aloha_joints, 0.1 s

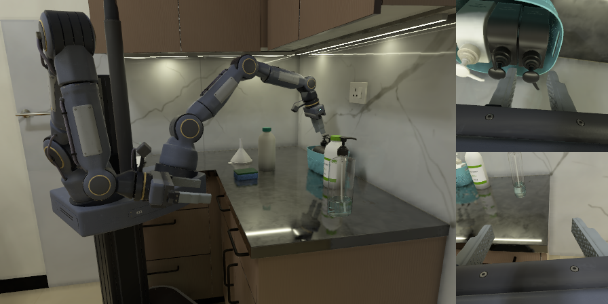R joints -14 39 -28 132 107 72 9, 426 -43 158, 46 86 -21, 88 -47 0, 101. L joints 65 31 -4 54 0 57 -13, 288 797 182, 19 29 -94, -84 54 0, 39. Torso joints 495. Base. Camera 965 -485 411, -69 69 -22, 71 70 -3
[1.143, 0.539, -0.071, 0.937, -0.008, 0.994, -0.230, 0.35, -0.249, 0.672, -0.490, 2.298, 1.875, 1.255, 0.161, 0.92, 0.495, 0.000, 0.000, 0.000]

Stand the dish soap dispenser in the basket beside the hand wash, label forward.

[1.144, 0.416, -0.075, 1.042, -0.008, 1.013, -0.241, 0.35, -0.249, 0.672, -0.490, 2.298, 1.875, 1.255, 0.161, 0.92, 0.495, 0.000, 0.000, -0.001]
